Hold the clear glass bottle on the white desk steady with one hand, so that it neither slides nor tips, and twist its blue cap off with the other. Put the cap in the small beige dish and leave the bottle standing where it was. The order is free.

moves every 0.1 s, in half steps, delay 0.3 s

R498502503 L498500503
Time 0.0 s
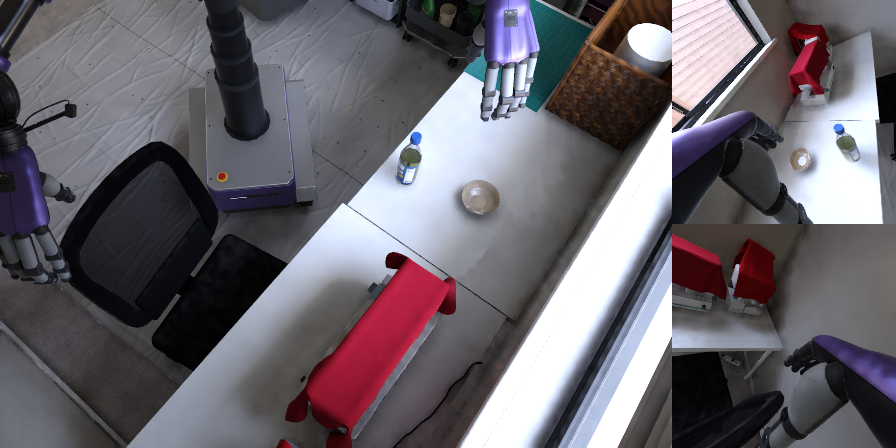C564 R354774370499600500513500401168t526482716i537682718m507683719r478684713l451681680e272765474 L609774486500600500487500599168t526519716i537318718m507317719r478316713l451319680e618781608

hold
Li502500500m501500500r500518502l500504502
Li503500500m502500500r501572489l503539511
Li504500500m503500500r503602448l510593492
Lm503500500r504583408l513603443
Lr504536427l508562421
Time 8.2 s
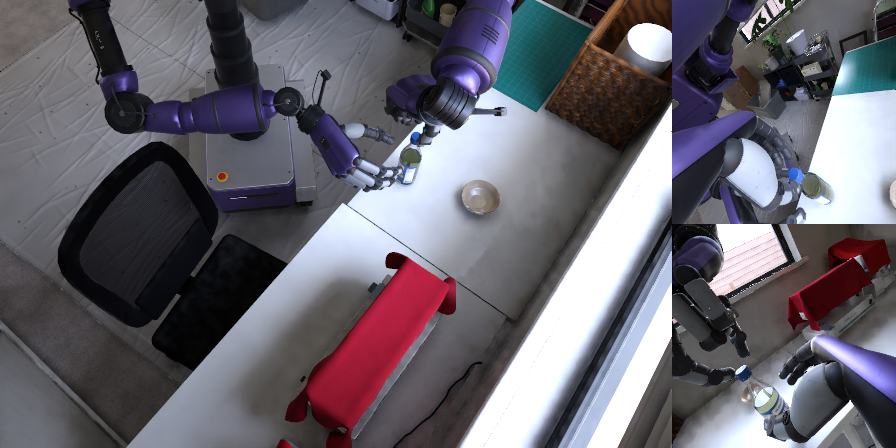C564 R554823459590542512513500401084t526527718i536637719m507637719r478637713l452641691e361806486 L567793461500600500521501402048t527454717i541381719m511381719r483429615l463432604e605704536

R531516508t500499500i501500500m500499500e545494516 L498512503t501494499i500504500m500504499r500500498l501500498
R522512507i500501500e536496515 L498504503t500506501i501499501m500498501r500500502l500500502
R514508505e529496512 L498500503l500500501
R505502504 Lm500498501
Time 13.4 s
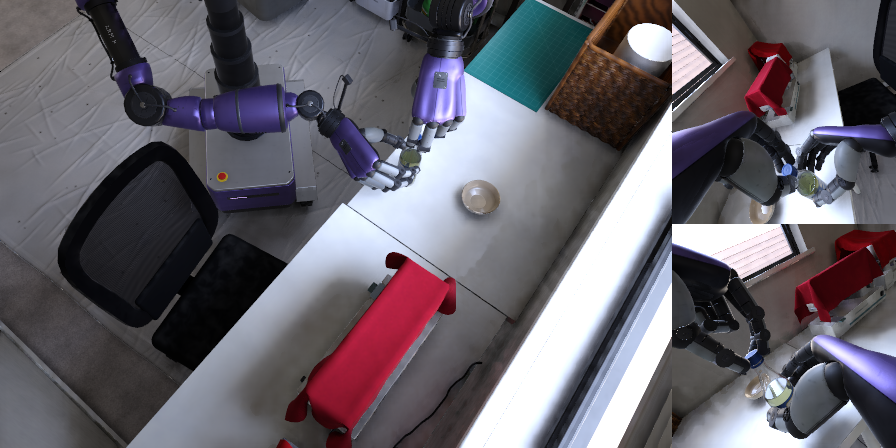C564 R566830461590543511513500401058t527540717i536623719m507625720r478619713l452622691e375801488 L568798460499600500504500600019t527443717i542397720m511399719r482425598l461427589e628728605

L494498501504440495500
L496498502505436496500
L496498499505432496500e473436362
L496496499508430496500
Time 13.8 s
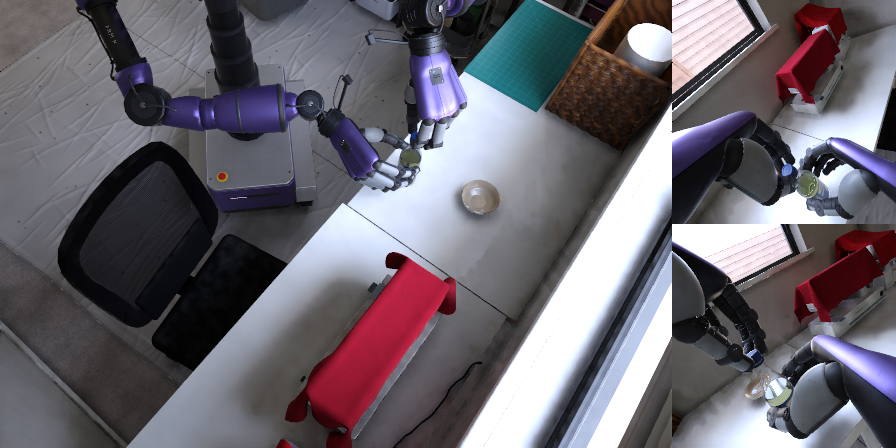C564 R566830460590543511513500401058t527540717i536623719m507625720r478619713l452622691e375801488 L568798461498600498459501591019t527443717i542397720m511399719r482425598l461427589e628724598

L494496501508426496500
L496496499508422496500e443446342
L494496501508418496500e435444349
L494494501510416497500t505471490i497518493m499511495e433452362
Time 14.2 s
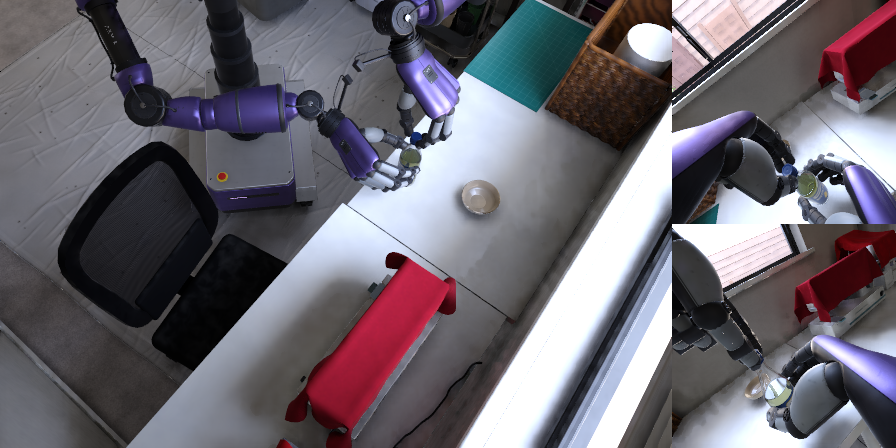C564 R567830461590543511513500401058t527540717i536623719m507625720r478619713l452622691e375801488 L568798461498600497417500556019t527443718i542397720m511399719r482425598l461427589e624715577

L496494499510416497500e429446377
L496494499508420499500e427442393
L494492501507434498500e438456416
Rt500528494 L496492502506452499500e448466436
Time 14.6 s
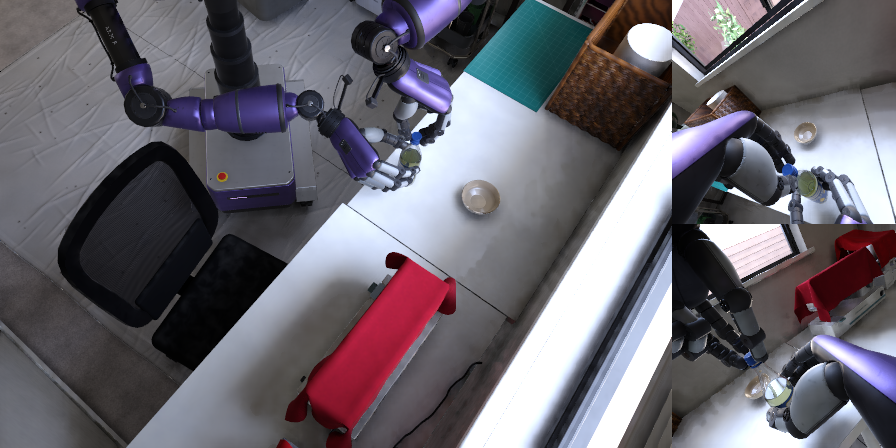C564 R567830461590543511513500401058t527540717i536623719m507624720r478619713l452622691e375801488 L568798461499600497400498494019t527443717i543397719m511399719r482425598l461427589e614705553

L499494502504476501500e464476458
hold
hold
Lt504474492i495517494m500510496
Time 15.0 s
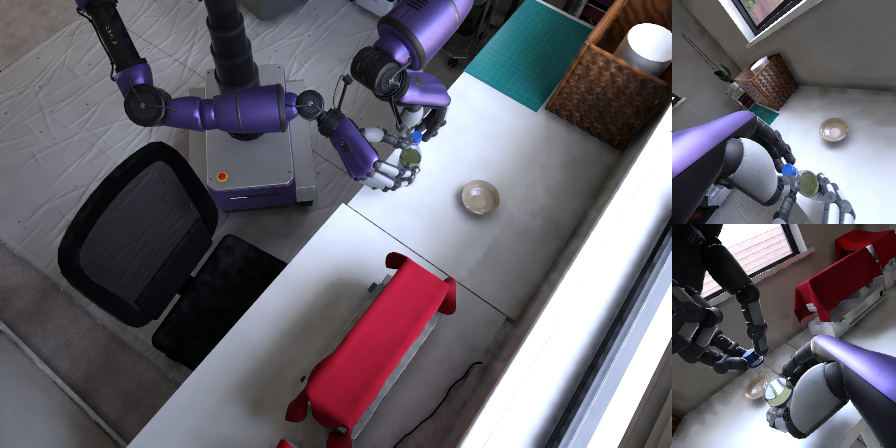C564 R566830461590543511512500401058t527540717i536623719m507624720r478619713l452622691e375801488 L568797461500600499414500449019t527443717i543397719m510399719r482425598l461427589e603693538

L498500503500500500500t504480494i496514495m500507497r500499499
L498496503
L498488503m500507497
L499478502500502500500
